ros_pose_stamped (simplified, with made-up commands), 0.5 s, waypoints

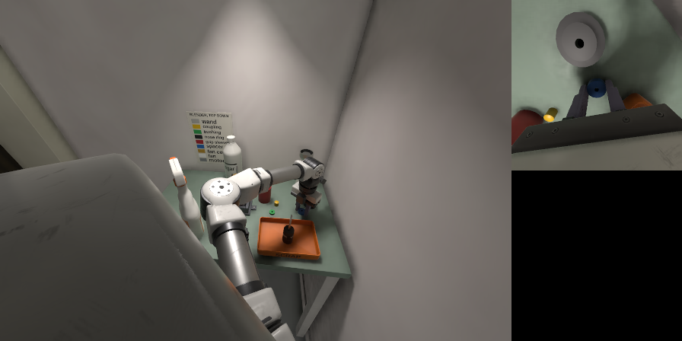R 728 290 911, -1 0 -100, 1 -100 0, 32. Base. Head 46 35. Camera 231 64 1478, 57 59 -57, 72 -69 0
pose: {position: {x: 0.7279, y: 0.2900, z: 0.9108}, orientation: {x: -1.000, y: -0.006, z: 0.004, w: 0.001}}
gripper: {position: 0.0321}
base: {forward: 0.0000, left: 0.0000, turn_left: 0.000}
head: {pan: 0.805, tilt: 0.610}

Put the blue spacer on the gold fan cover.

pose: {position: {x: 0.6988, y: 0.3318, z: 1.0108}, orientation: {x: -0.994, y: 0.108, z: 0.001, w: 0.003}}
gripper: {position: 0.0263}
base: {forward: -0.0004, left: 0.0002, turn_left: 0.000}
